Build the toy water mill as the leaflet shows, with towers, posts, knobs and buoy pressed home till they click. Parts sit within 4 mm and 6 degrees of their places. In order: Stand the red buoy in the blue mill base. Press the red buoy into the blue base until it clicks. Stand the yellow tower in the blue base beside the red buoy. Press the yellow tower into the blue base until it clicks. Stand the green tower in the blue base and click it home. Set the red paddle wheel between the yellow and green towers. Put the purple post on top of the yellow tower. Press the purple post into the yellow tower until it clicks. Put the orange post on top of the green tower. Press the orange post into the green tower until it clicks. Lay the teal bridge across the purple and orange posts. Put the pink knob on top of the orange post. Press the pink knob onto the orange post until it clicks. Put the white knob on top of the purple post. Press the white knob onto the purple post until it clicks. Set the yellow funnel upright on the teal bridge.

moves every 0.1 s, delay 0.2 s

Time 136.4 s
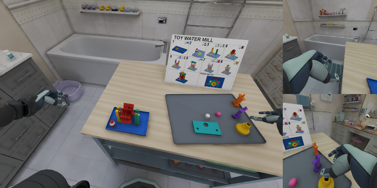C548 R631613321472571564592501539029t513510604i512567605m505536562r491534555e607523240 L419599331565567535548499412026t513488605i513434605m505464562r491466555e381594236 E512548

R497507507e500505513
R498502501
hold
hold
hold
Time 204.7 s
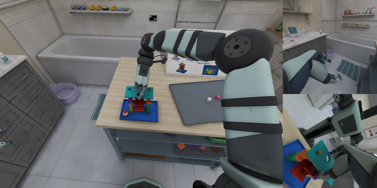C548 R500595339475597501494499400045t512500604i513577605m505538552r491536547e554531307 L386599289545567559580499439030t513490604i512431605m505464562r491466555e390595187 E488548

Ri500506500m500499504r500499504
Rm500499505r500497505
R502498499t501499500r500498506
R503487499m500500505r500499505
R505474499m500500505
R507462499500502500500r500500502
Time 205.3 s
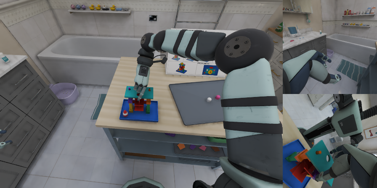C548 R501593339475597501494499400051t512496604i512583605m505537558r491534553e554530306 L386599289545567559580499439030t513490604i512431605m505464562r491466555e390595187 E488548

R509459500500504499500m500500503
R510468503500509498500r500500501
R511482506499513496500
R511494509498517495500
R510501510498518494500
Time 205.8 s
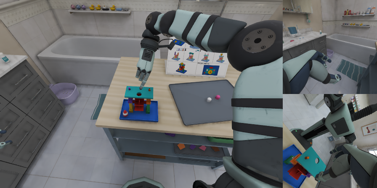C548 R505577341478598503482499402051t513496605i512583605m505537562r491534555e558526303 L386599289545567559580499439030t513490604i512431605m505464562r491466555e390595187 E488548

R510505509499518494500
R510505509499518494500
R511505509499519494500
R511505509499519494500
R512505508498519495500
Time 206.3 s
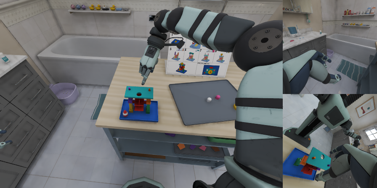C548 R510579347491599506450500413051t513496605i512583605m505537562r491534556e560526303 L386599289545567559580499439030t513490604i512431605m505464562r491466555e390595187 E488548

R512506508498519495500
R513506508498518495500
R513505508498518496500
R513505508498519496500
R514506507498519496500
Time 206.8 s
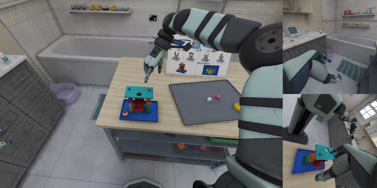C548 R516582351502600503424503435051t513496605i512583605m505537562r491534556e564527303 L386599289545567559580499439030t513490604i512431605m505464562r491466555e390595187 E488548

R515506506498519496500
R515506506498519497500
R515506506498519497500
R515506506497519497500e510506503
R516506506497519498500
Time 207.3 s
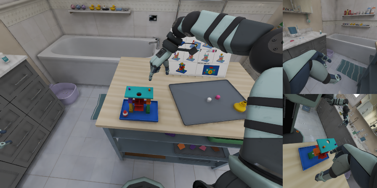C548 R523586355509600497407507464051t513496605i512583605m505537562r491534556e570528302 L386599289545567559580499439030t513490604i512431605m505464562r491466555e389595187 E488548

R516507506497518498500
R517507505498519498500
R517507505498519498500
R517507505498519499500
R517508505497519499500
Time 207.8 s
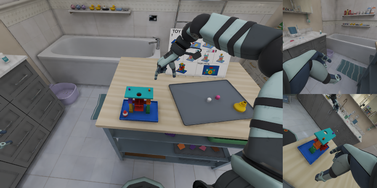C548 R531590358510599489401510498051t513496605i512583605m505537562r491534556e578531302 L385599289545567559580499439030t513490604i512431605m505464562r491466555e390595187 E488548

R518509504497519499500
R519509504498519500500
R519508504498519500500
R519508504498519500500
R519509503498519500500
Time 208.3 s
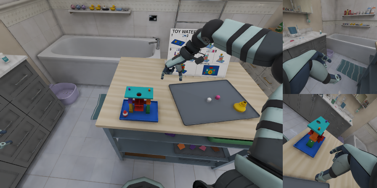C548 R540594361506598481406512532051t513496605i512583605m505537562r491534556e587535300 L385599289545567559580499439030t513490604i512431605m505464562r491466555e389595187 E488548

R520509503498519501500
R521509503498519501500
R521509503498520501500
R521510502498520502500
R521509502499519502500e519515492
